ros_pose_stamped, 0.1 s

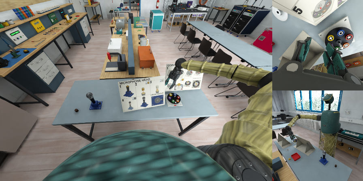R 675 -440 1004, -14 23 -96, -85 -52 0, 49. Base. Head -10 50. Camera 127 -15 1658, 63 -11 -77, -17 -98 0
pose: {position: {x: 0.6754, y: -0.4401, z: 1.0038}, orientation: {x: -0.864, y: 0.485, z: 0.117, w: 0.067}}
gripper: {position: 0.0494}
base: {forward: 0.0000, left: 0.0000, turn_left: 0.000}
head: {pan: -0.176, tilt: 0.873}

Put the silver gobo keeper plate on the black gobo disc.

pose: {position: {x: 0.7144, y: -0.4344, z: 1.0196}, orientation: {x: -0.889, y: 0.446, z: 0.095, w: 0.050}}
